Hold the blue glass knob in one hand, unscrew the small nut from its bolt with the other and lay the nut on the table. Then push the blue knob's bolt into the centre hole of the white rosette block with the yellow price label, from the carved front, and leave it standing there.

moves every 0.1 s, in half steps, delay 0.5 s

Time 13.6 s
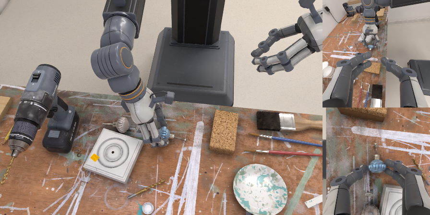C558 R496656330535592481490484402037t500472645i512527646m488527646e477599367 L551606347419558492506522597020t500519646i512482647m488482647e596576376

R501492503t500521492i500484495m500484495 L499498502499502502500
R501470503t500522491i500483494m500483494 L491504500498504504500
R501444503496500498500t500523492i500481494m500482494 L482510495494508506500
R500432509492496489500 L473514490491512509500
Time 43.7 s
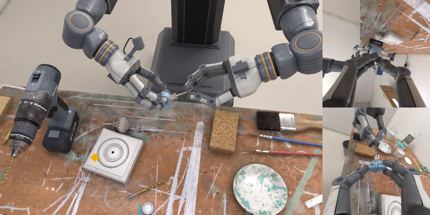C558 R497631340576546454477453415030t500475645i512523646m488522646e458602393 L516624339410543496515522404000t500507645i512497645m488490646e571599367

L497490501609448504500
L498490499609448504500
L499492497609448504500
L499492497609448504500
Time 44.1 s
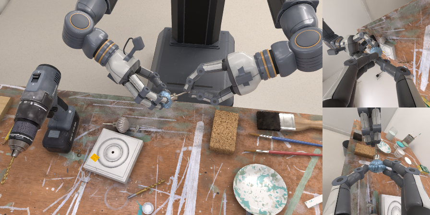C558 R497631340576546454477453415030t500475645i512523646m488522646e458602393 L516624340410543496540579454000t500507645i512497645m488490647e571598368

L499492497609448504500
L500494496608448505500
L500496496608448505500
L501498494609448504500
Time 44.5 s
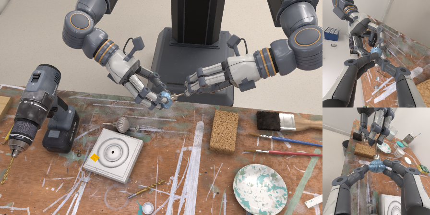C558 R497631340576546454477453415031t500475645i512523646m488522646e458602393 L515622340410543496539585536000t500507645i512497645m488490646e571597368

L502498496609448504500
L502498496607448503500
L502500496607448503500
L502500496609448504500
